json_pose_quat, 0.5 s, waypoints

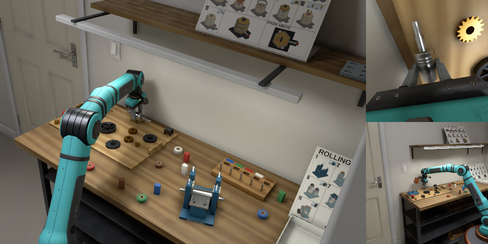R 856 393 49, 13 1 -99, -99 -10 -13, 41. Base. Camera -253 -735 1014, 68 51 -53, 64 -77 9
{"arm": {"position": [0.856, 0.393, 0.049], "rotation": [0.050, -0.739, 0.670, -0.044], "gripper": 0.041}, "base": [0.000, 0.000, 0.000]}

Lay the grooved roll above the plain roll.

{"arm": {"position": [0.791, 0.227, 0.140], "rotation": [0.039, -0.774, 0.631, -0.033], "gripper": 0.031}}
